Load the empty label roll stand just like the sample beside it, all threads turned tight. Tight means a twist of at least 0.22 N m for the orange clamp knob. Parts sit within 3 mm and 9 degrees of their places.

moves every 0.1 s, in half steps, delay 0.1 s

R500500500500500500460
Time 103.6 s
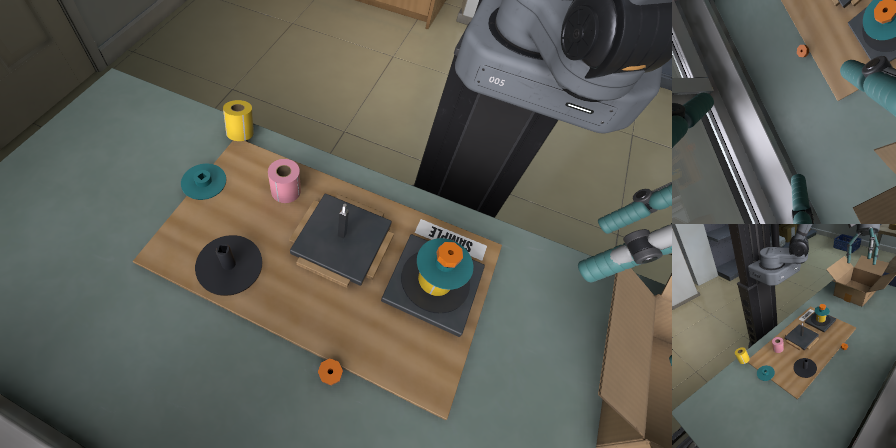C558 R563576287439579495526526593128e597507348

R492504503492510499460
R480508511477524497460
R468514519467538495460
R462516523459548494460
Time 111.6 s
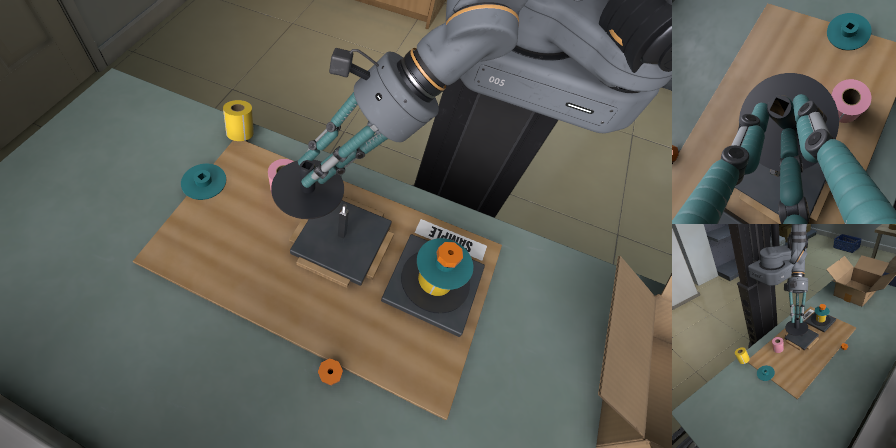C558 R504626352437577487446468578028e571515367

R560510482e542504494
R553512483500498500500e536504498
R533516488e522512500
R515522495e500514496
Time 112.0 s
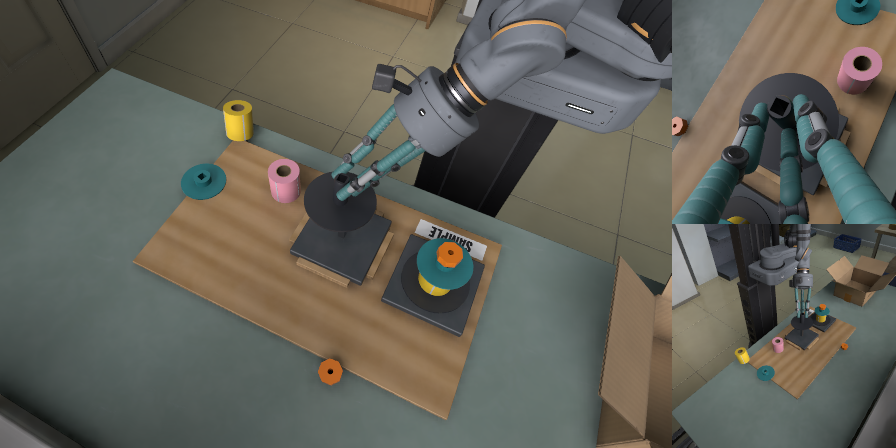C558 R515629349437577487445468577028e579517366

R504528500501500498500e489520495
R499532497e488528497
R500536500e478530491
R502544501
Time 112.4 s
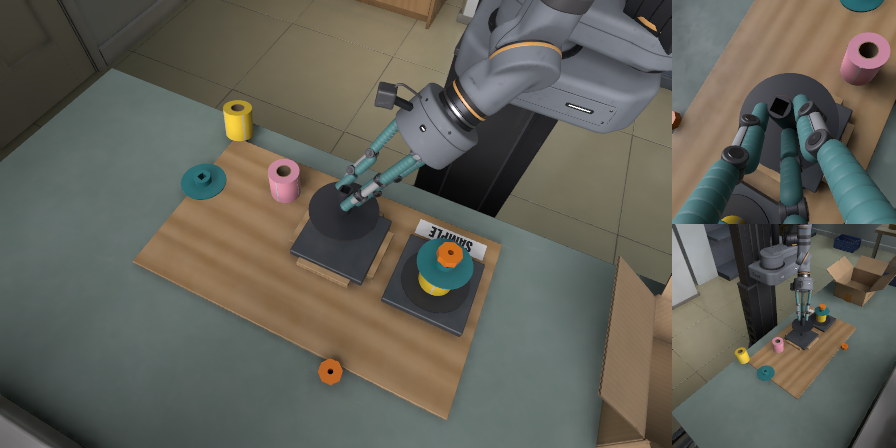C558 R515636349438577487445468577028e575523365

R501556498
R501562498
R500558500
R502548501
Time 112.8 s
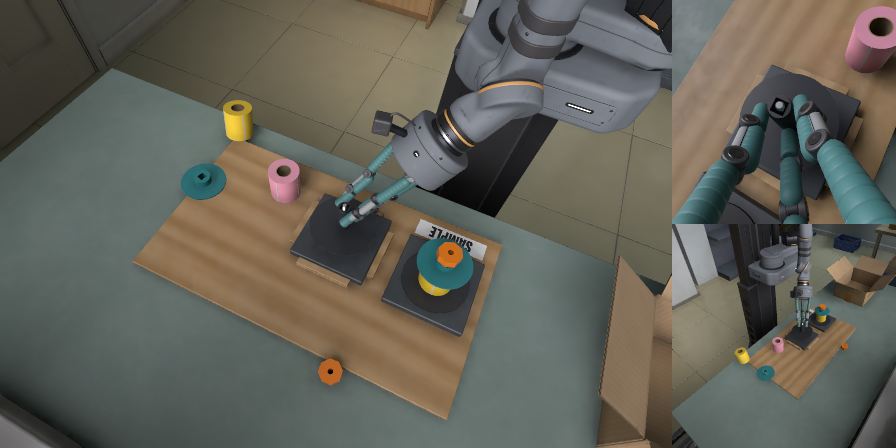C558 R515649349438577487445468577028e568534361

R500534500
R500522500
hold
R502502501
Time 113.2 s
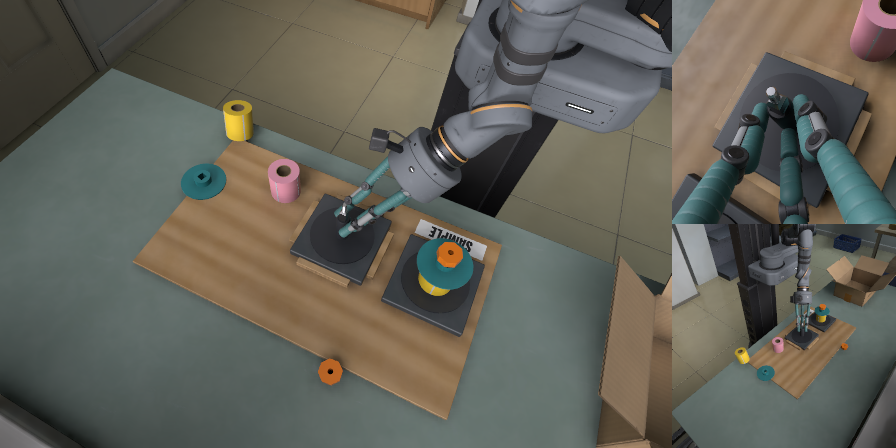C558 R515654349438577487445468577028e565539360

hold
hold
R500502500500500500514
hold
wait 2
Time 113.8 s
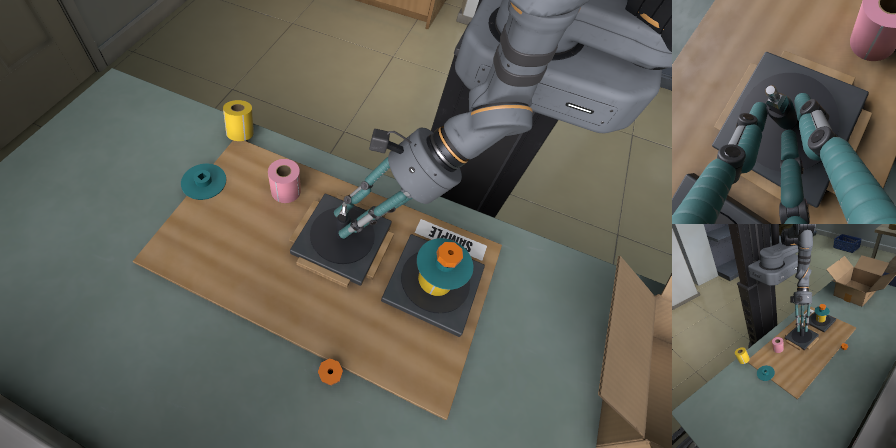C558 R515654349438577487445468577040e565539360

hold
hold
R500486500
R500458500
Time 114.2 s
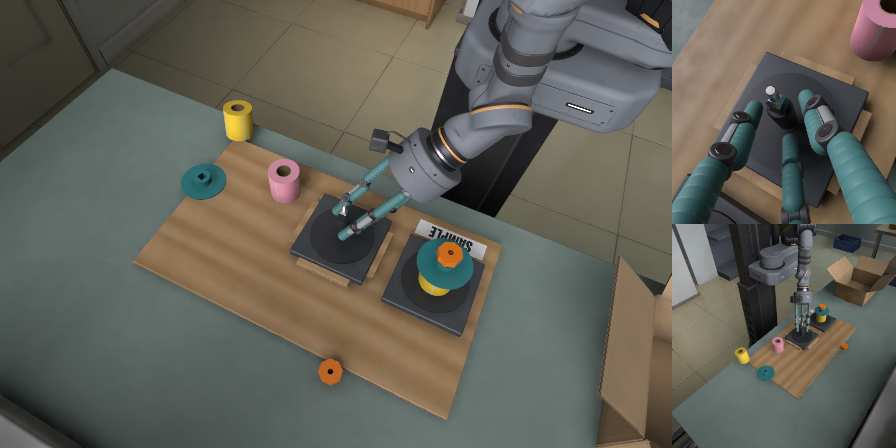C558 R515653349438577487445468577042e566538360

R498436506
R490426513503500499500
R471436531507500499500
R453456554512498498500
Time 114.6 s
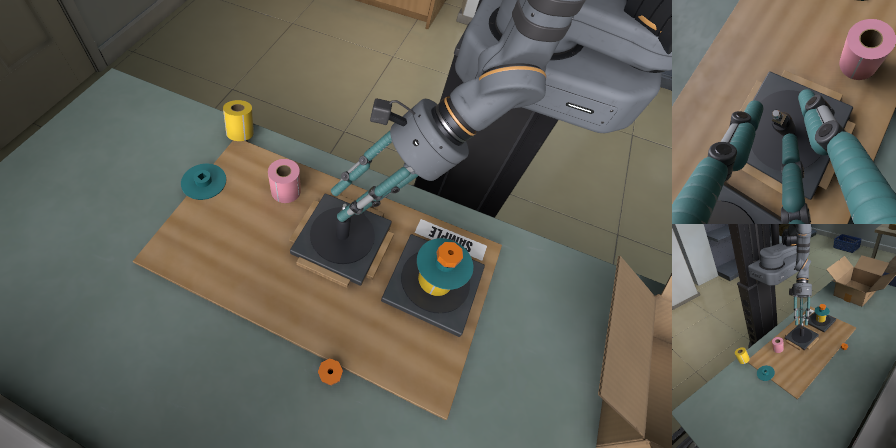C558 R513639352438578489445467576042e571524366

R439478572513498499540
R431492580516500498540
R431500581518500499540
R433502580516500498540
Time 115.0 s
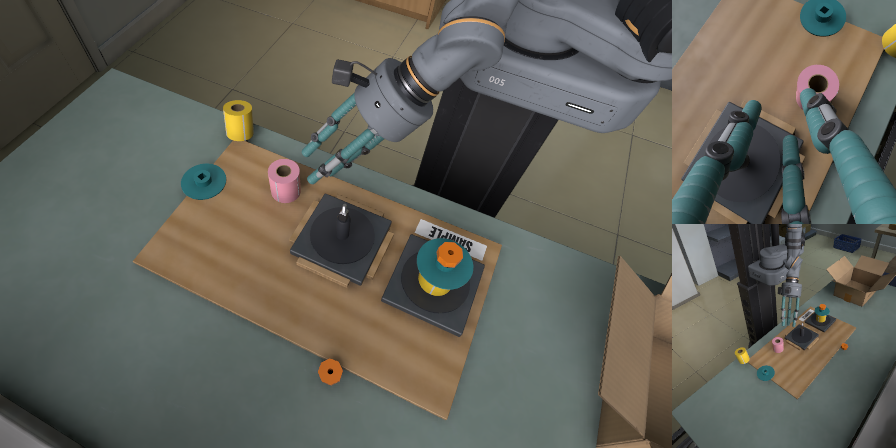C558 R499636369439579497443459571053e564522373

R433504582516500498535
R433504582515498500500e445510527
R433508580516498498500e440510524
R433510580516500498500e442516525
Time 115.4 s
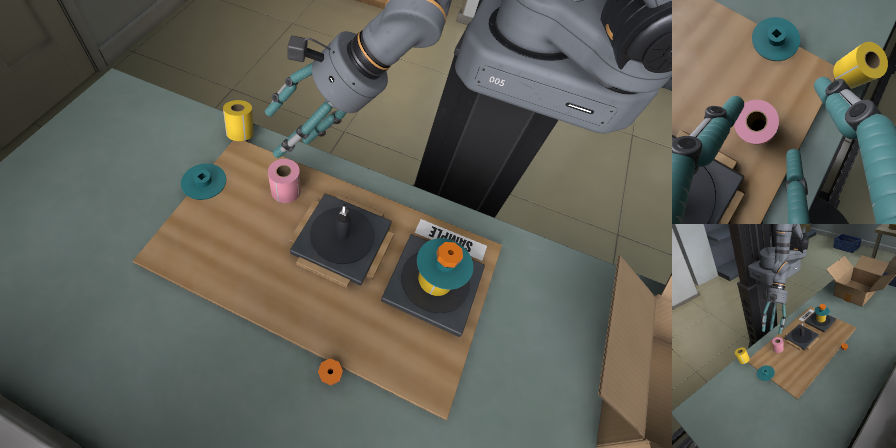C558 R484637387441581506441452565087e552525379

R433512580515500500500
R435514581515500500500
R436520579516502498500
R435526577514502497500
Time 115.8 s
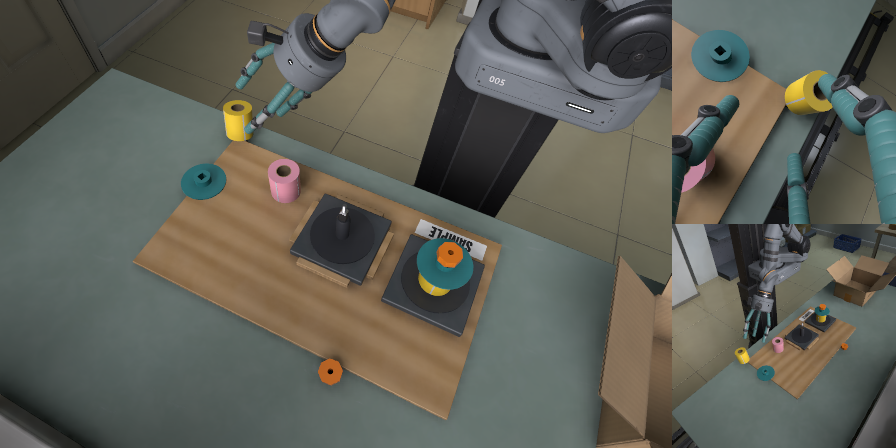C558 R469641405443580516440446559088e540530386

R443526567512502498500
R458520554511500500500
R475514533
R488506512
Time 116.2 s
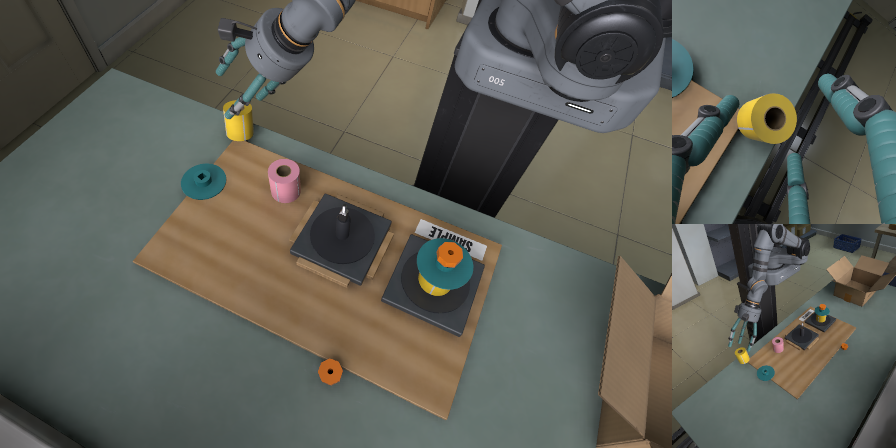C558 R460645417444580521439443555088e530537391

R497500501502502501500
hold
hold
hold
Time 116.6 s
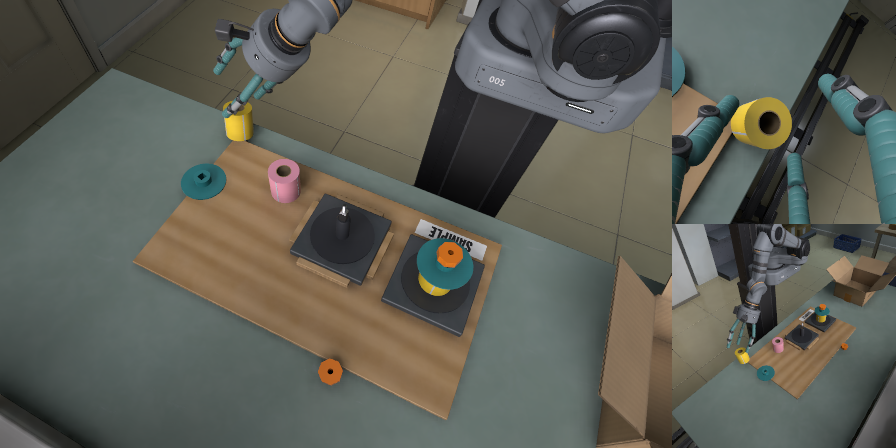C558 R459646417444580522440442555088e530537390

R496518500497500501500
R490536498496502500500
R487540501
R488536502
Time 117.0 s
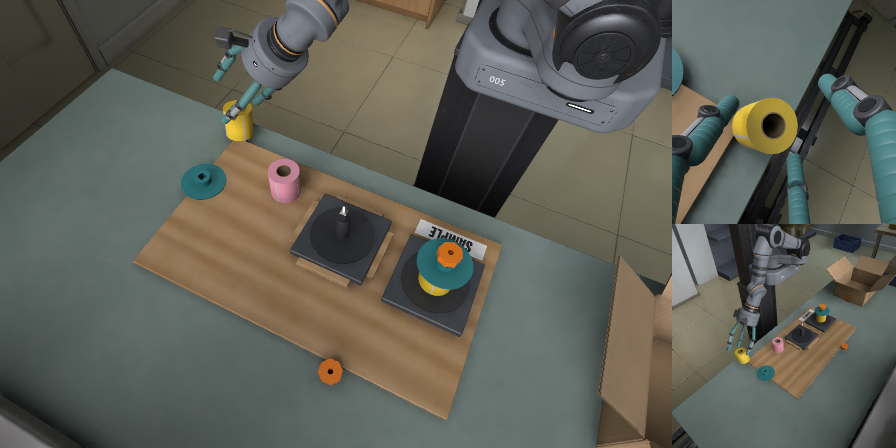C558 R457652417444580521441443557088e527542391

R490534502
R492528503500500500460
R495518502500500500460
R497506501500500500460
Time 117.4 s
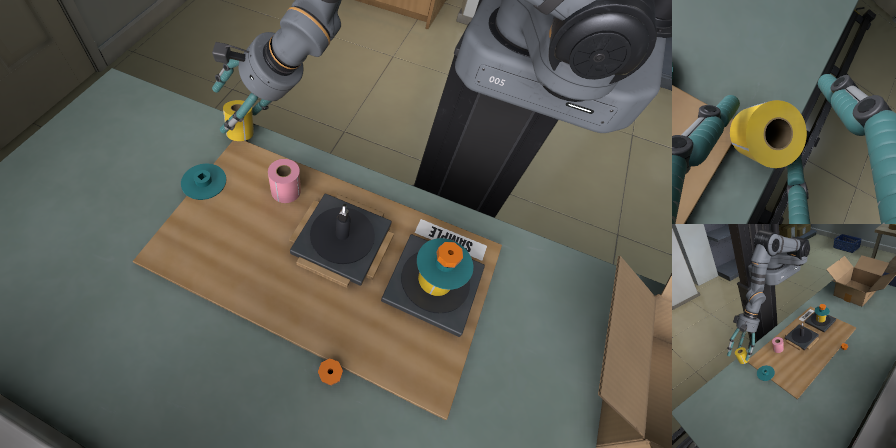C558 R456658417444580521441443557082e524547392

R500502500500500500460
R501502498500500500460
R501502498500500500460
R501502498500500500460
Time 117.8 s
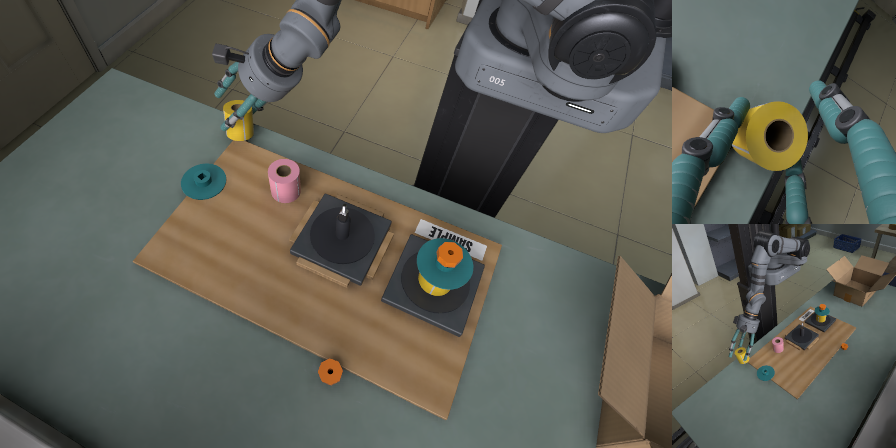C558 R456658417444580521441443557067e524547392

R500502500500500500460
hold
hold
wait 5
R504476495500498500500
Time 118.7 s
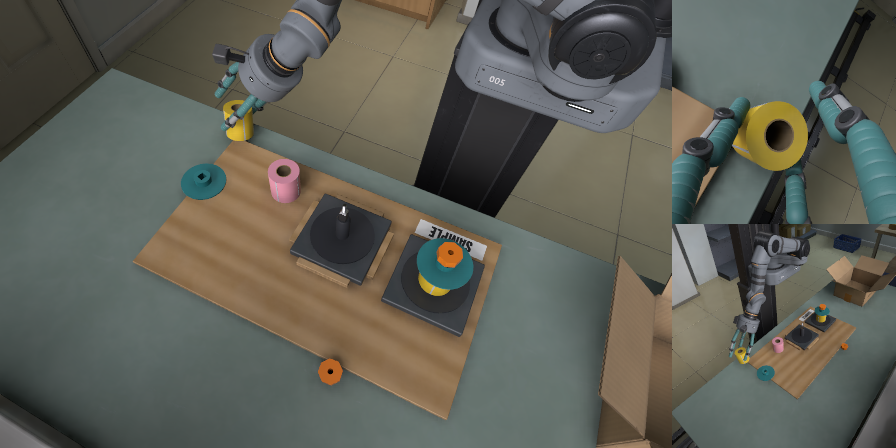C558 R456658417444580521441443557067e524547392

R509450489500496500500
R524440469503488499500
R541448444505480498500
R551456430507476499500
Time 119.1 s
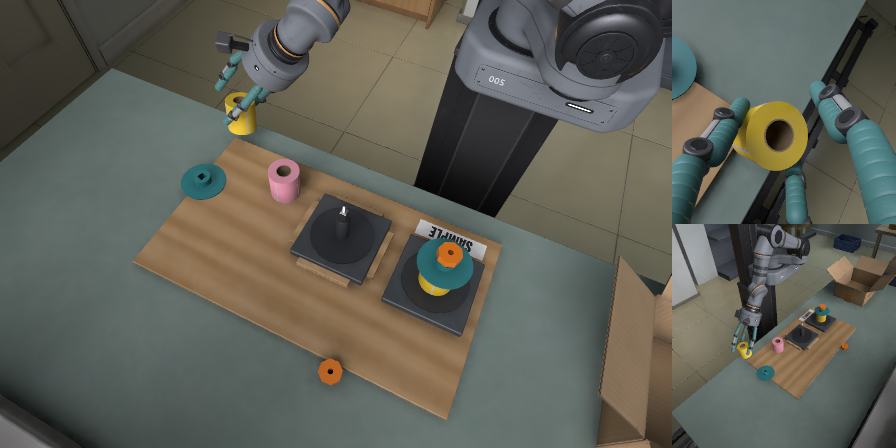C558 R461647410443580518435443550067e532537389

R556460424507472499500
R559464423507470499500
R560464421507470499500
R560464419508470501500
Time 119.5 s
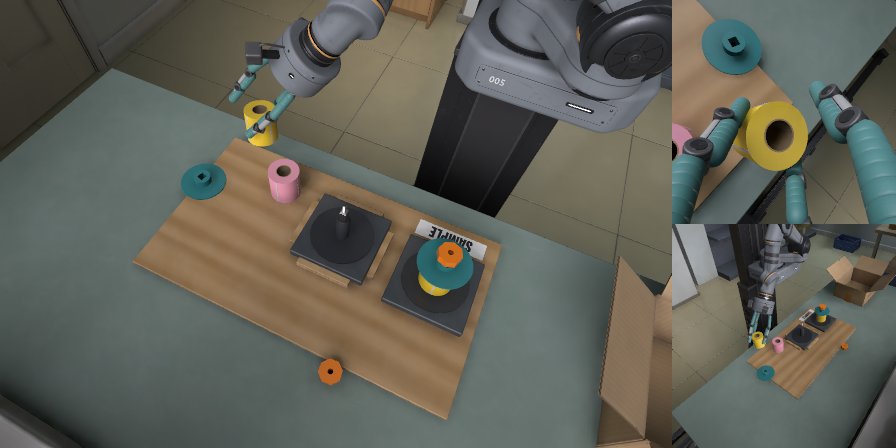C558 R474638393440579509426440531067e544527381

R560466421508472501500
R560466421508472501500
R558464420508472501500
R560464421507470503500
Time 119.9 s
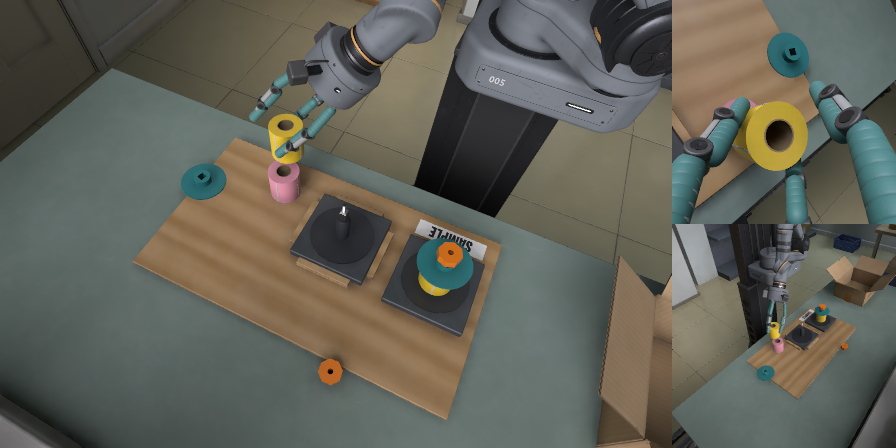C558 R487631376438578501422438511067e557519374

R555468426507472503500
R545474441506478502500
R532480455504484502500
R516490477502492501500
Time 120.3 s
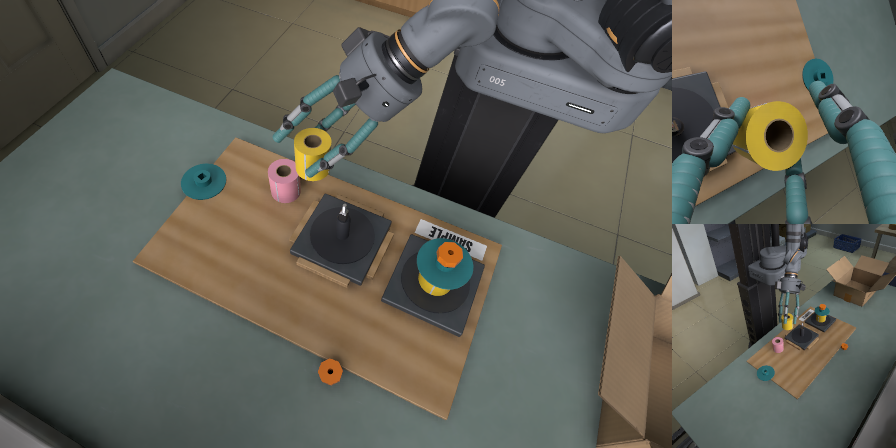C558 R497625363436577494423436495067e568514370

hold
R498500499
hold
hold
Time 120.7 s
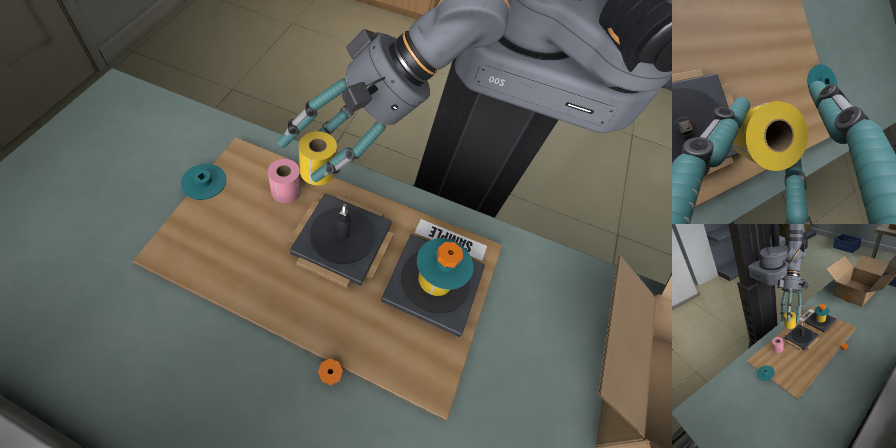C558 R498624362436577494423436494067e569514370

hold
R517502481e517502492
R534504460e531504483
R544504447502500501500e533504473
R544506447e531504472
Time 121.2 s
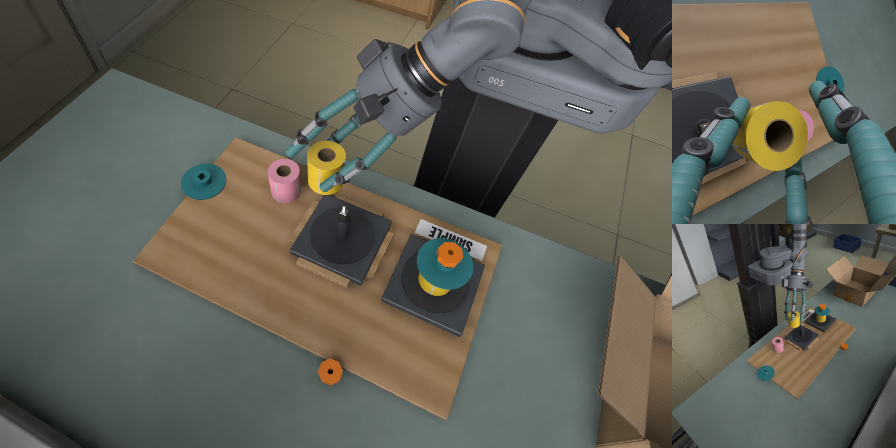C558 R504625355436577494424436494067e574515366

R533514458e519510476
R522522473e502516479
R513534486e487522484
R505542493e479530487
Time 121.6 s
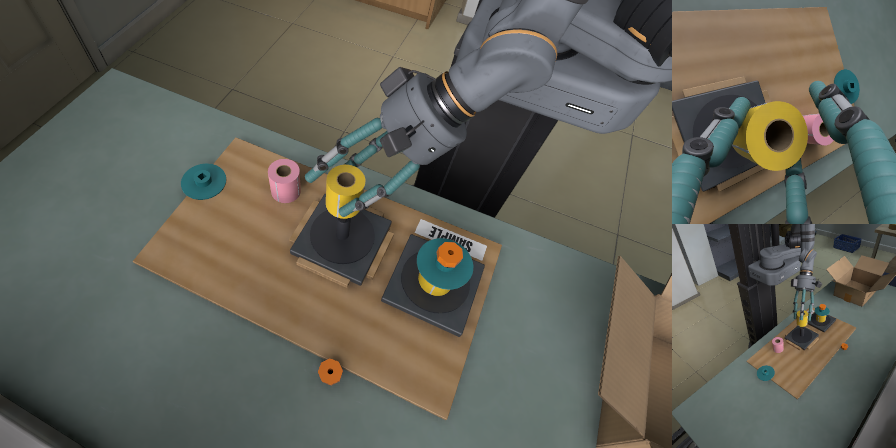C558 R509630348436577494424436493067e575519361

R501542498
R500540500
R502540501
R502544501
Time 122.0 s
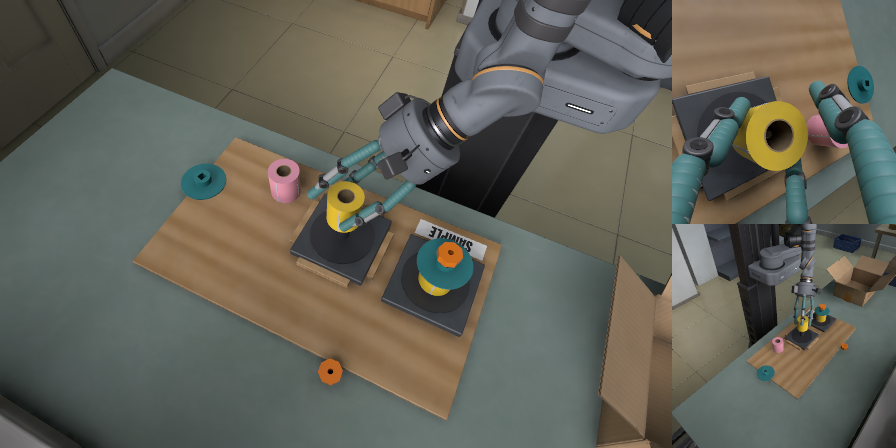C558 R509640348436577494424436493067e569526359

R500550500
R500552500
R500540500
R502524501
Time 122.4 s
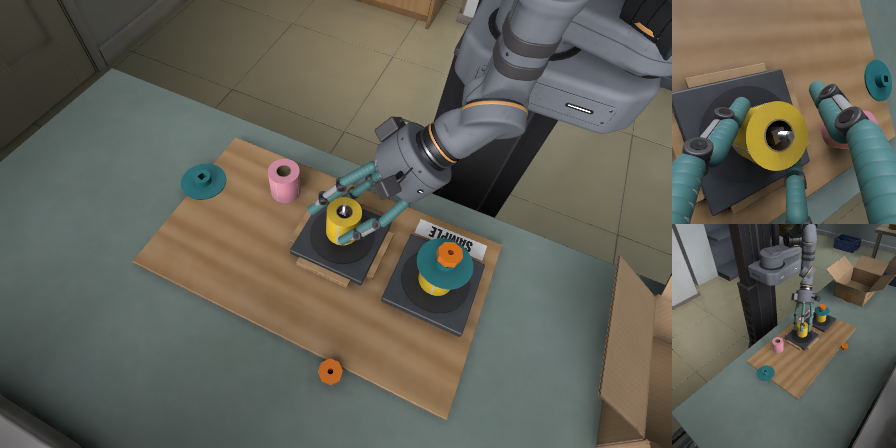C558 R509650348436577494424436493067e564535356

R502510501
hold
hold
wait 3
R502504501501500498513
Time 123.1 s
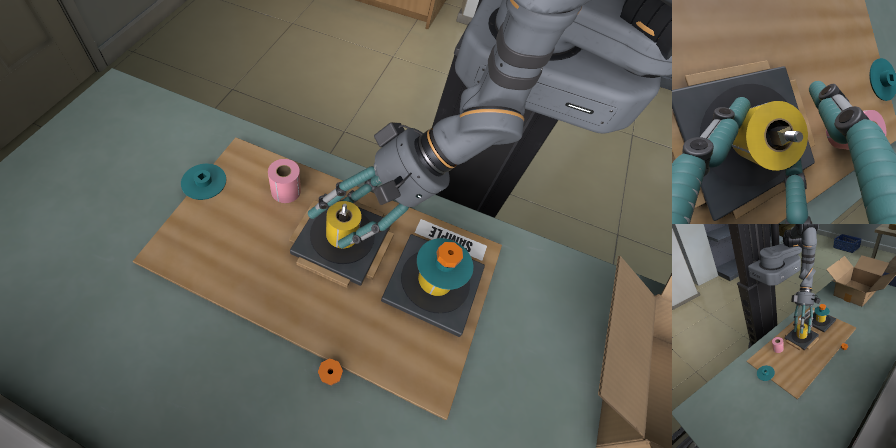C558 R509651348436576494424436493067e564536356

hold
hold
hold
R500496500
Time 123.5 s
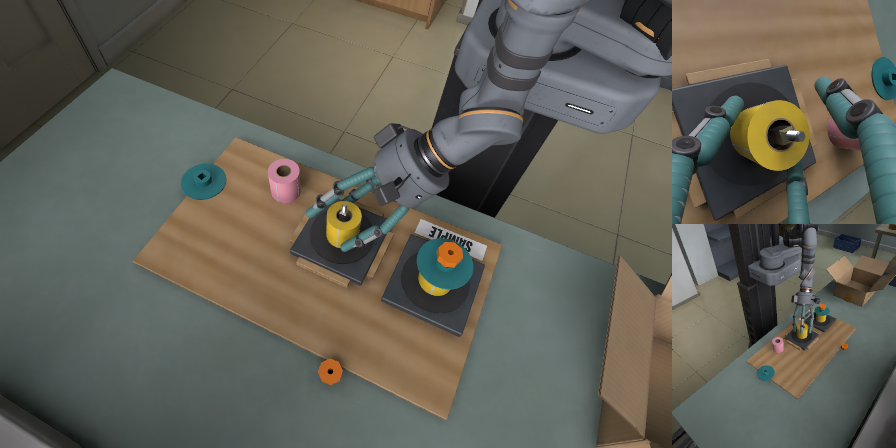C558 R509651348436577494423436493080e563536356

R500478500
R499454502
R485438509504496495500
R466438518508490491500
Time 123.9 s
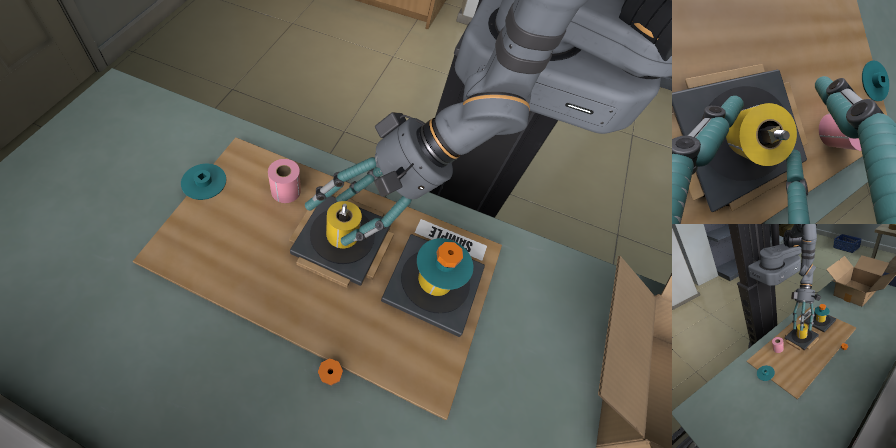C558 R509645348437577494423437493080e566532357

R443456526513484486500
R429476533517480481472
R424488535518478479500
R424494535516476478500
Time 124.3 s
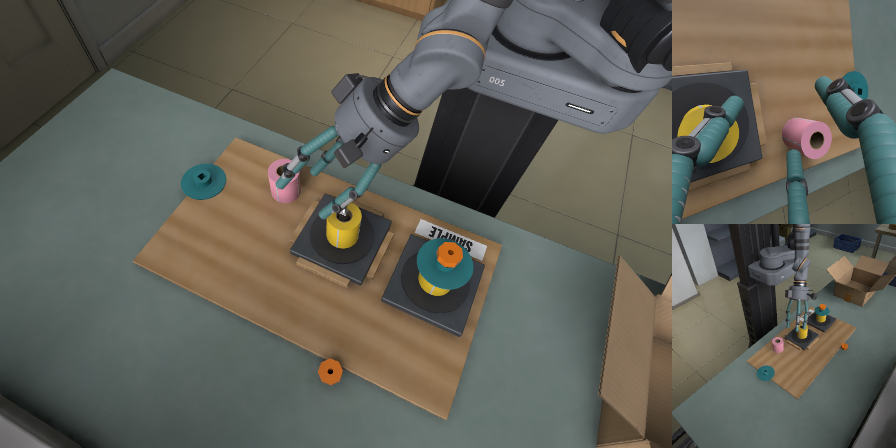C558 R496636354447585495418448476078e562521363

R425498538516476478500
R425498538513476479500
R421502538511476479500
R423504537511476479500
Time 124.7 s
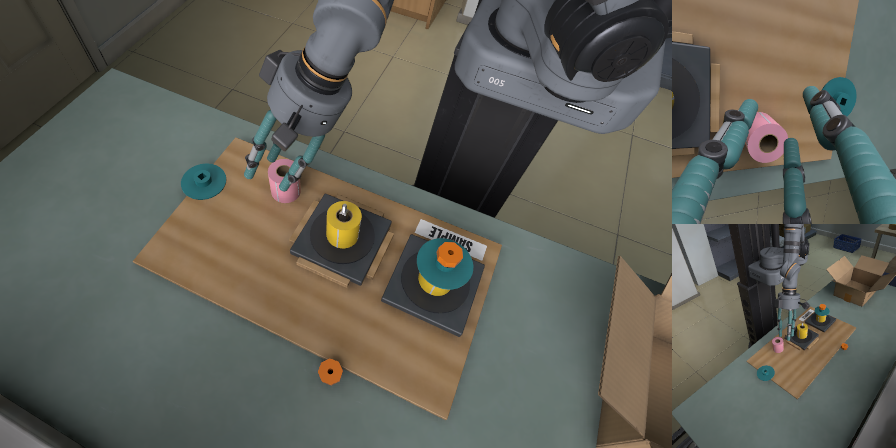C558 R478636363465594497417468454052e538519368

R426512536509474478500
R423524537508474477500
R421538538508478477500
R425550538505480478500
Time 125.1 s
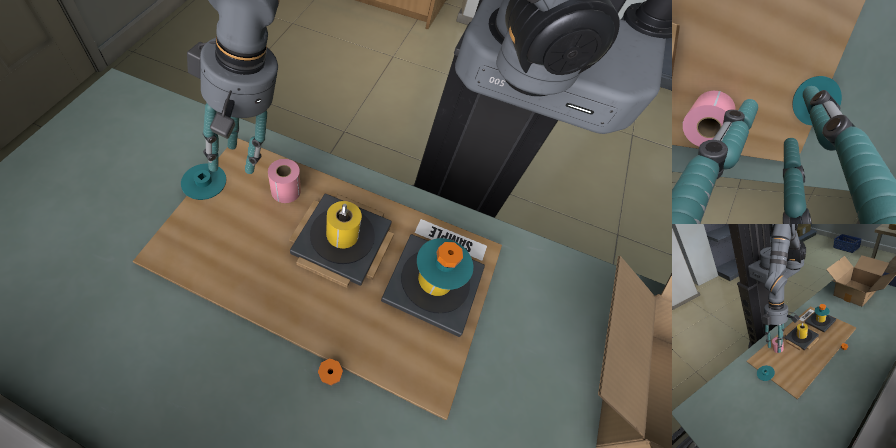C558 R461641372484599499424486437052e516528374

R434560533503482482500
R439568531503486484500
R450560525501490487500
R462548519499492491500
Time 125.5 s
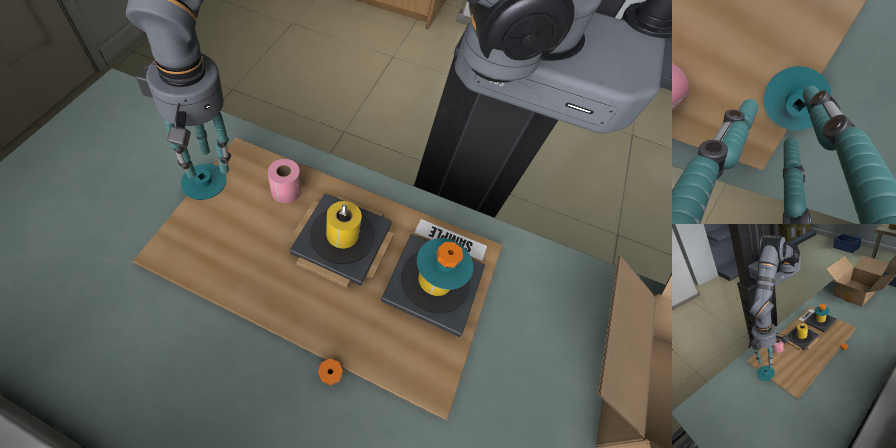C558 R448654379498600500430499428052e496545380

R479526508500496496500
R493508501
R501500498
hold
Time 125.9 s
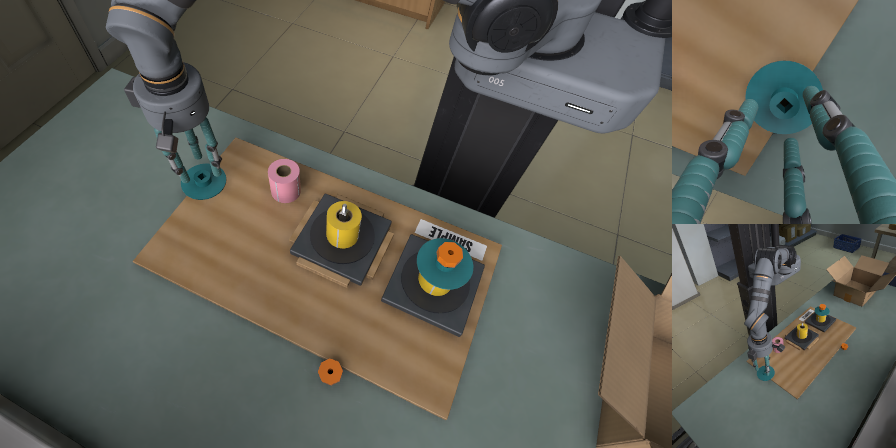C558 R445658380501600500432500427052e492550381

hold
R499510497499496502500
R499520493499492502500
R501524494500494500500
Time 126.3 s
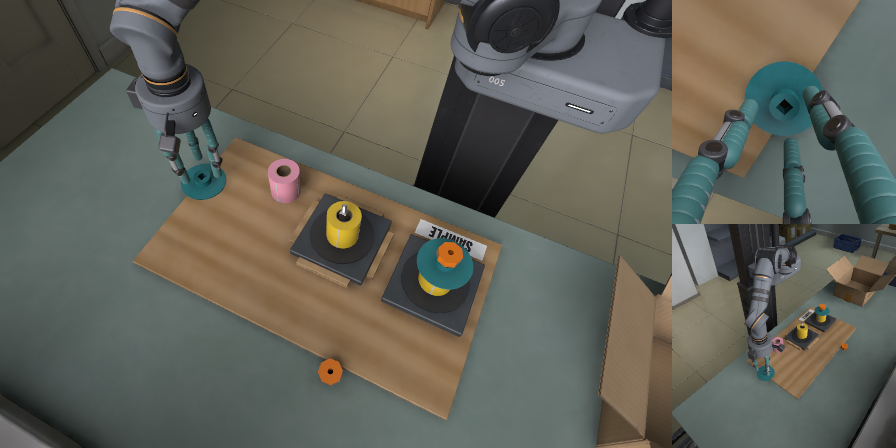C558 R445660379500600499434499425052e492551381

R499522497500496500460
R498516499500498500460
R500508500500500500460
R500502500500500500460
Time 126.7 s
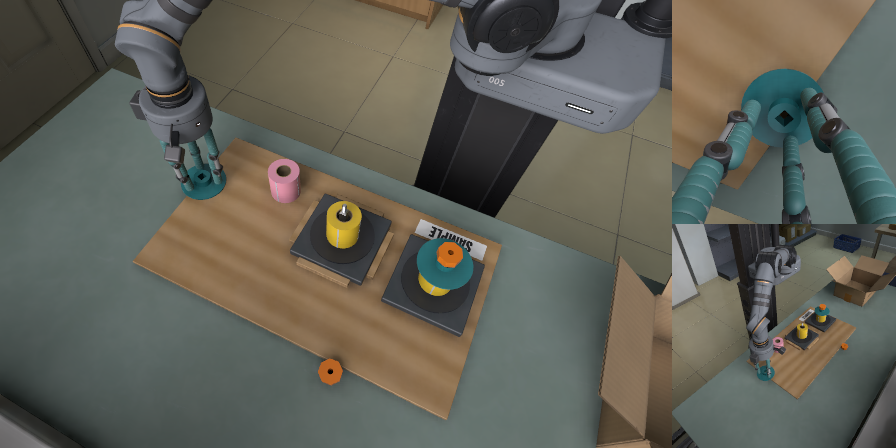C558 R445663379500600500435500424039e491553381

R500502500500500500461
hold
hold
R503472499500494500500
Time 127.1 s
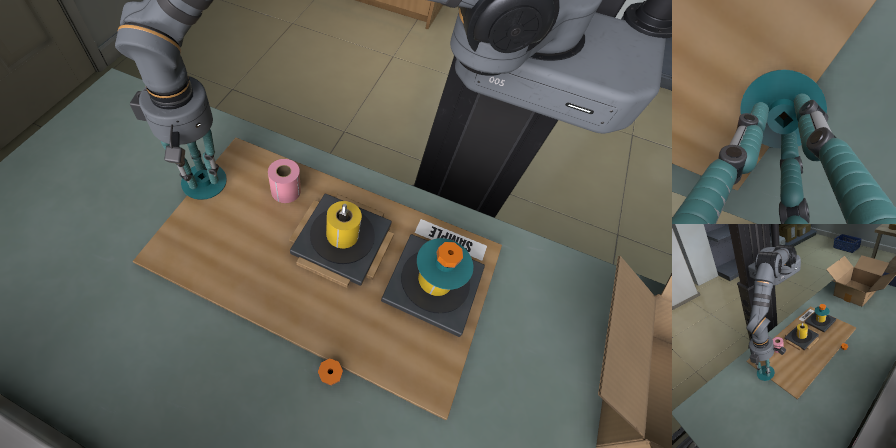C558 R445663379500600500435500424030e491553381

R510444496500488500500
R535434484500488500500
R562440472500488500500
R581450463501490498500
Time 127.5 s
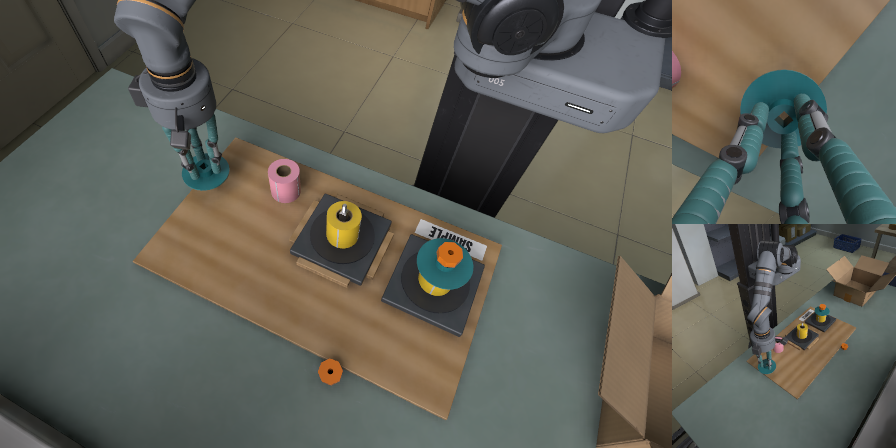C558 R452651376499600499442498418030e499541378

R592458458501490498500
R595464460501490498500
R596464458501492498500
R597464456501492498500
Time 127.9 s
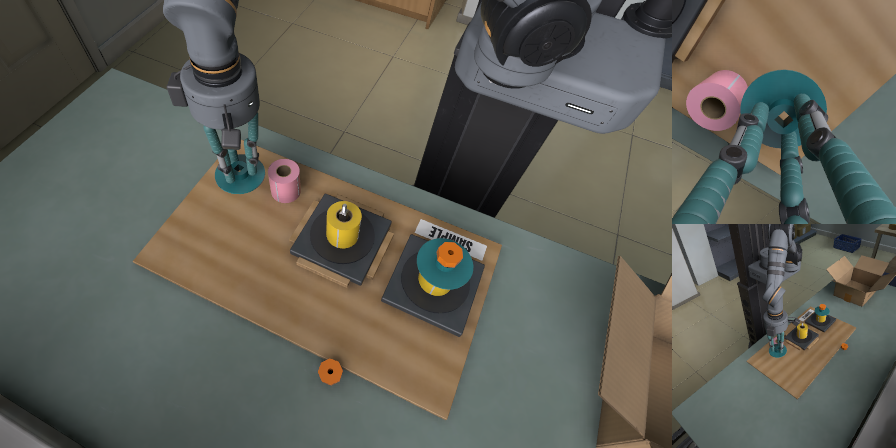C558 R472642366498600499448498415030e515527371

R597464456502492496500
R596466458502492496500
R591466460501492498500
R575472467499492497500
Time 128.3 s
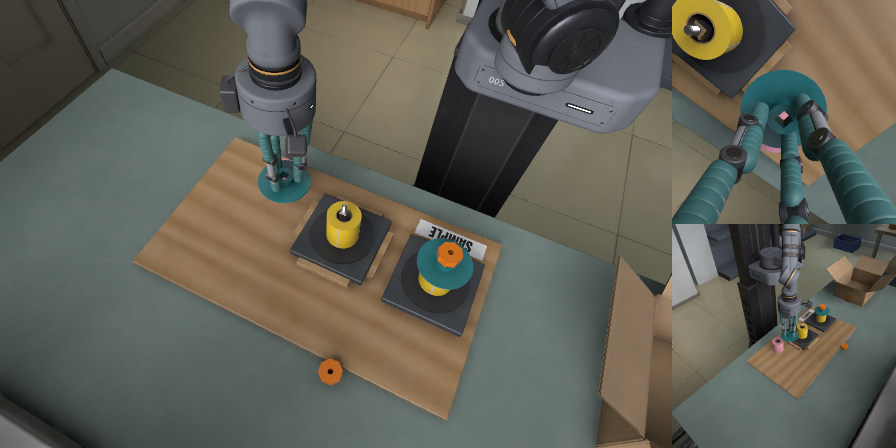C558 R491635358499600499453499412030e529520366

R554480475
R527490488
R509498495501500498500
hold
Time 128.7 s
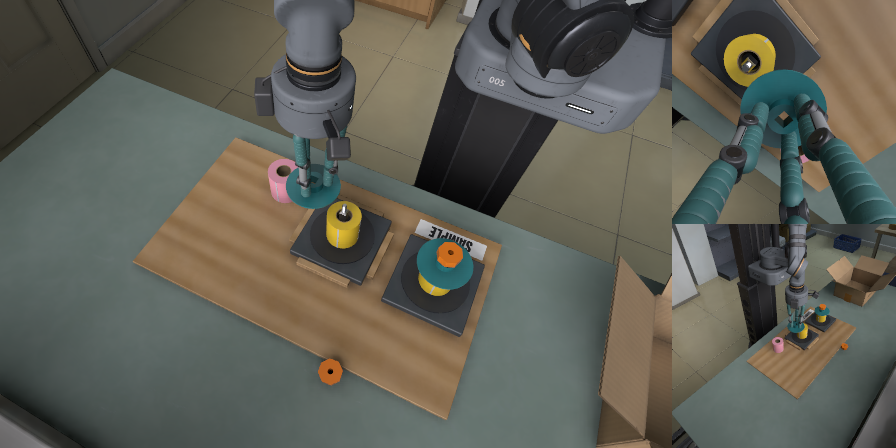C558 R500631354500600499456499410030e539515363

hold
R519502491
R541504480
R552506474
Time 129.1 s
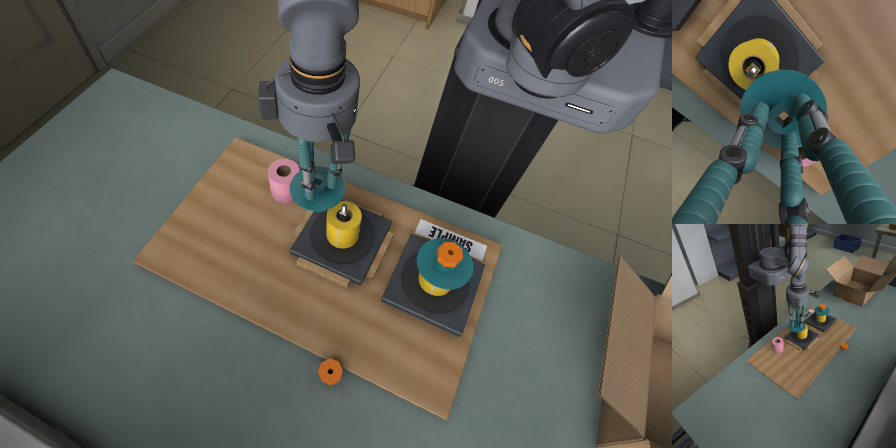C558 R505632352500600499456499410030e542514362

R551508476
R536514483
R517518490
R506522496499500497500
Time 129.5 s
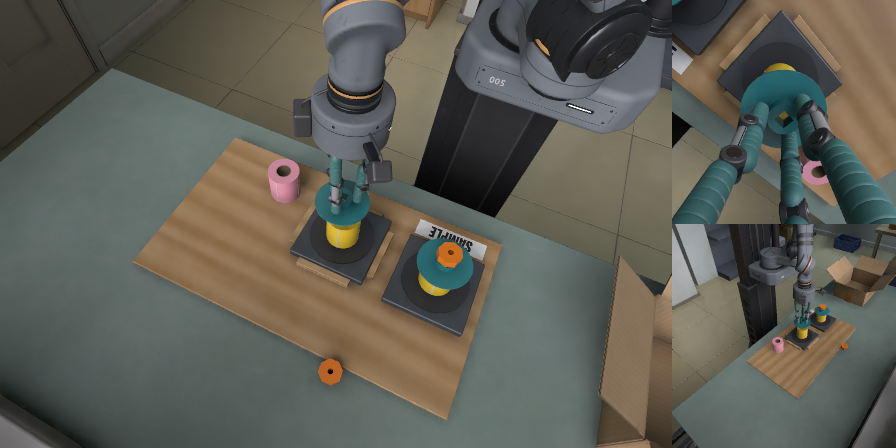C558 R513635348499600500456499410030e546514359

R503524499
R500524500
R500524500
R500522500
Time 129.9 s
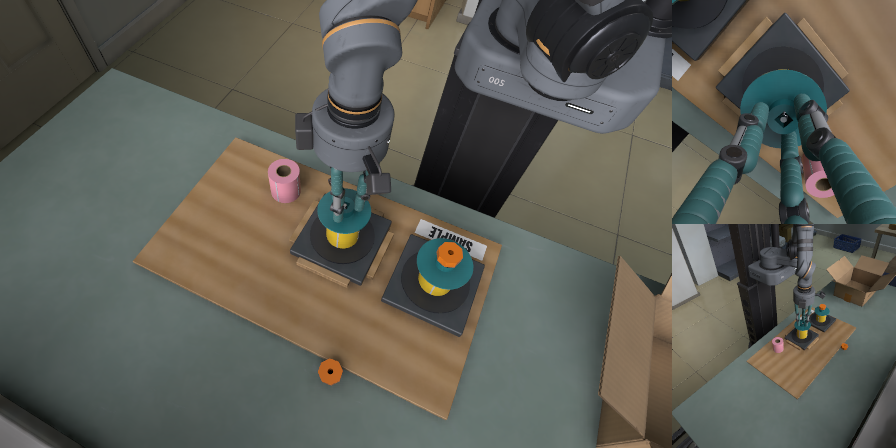C558 R513640348501600499456500410030e542517358

R500516500
R500508500
hold
hold
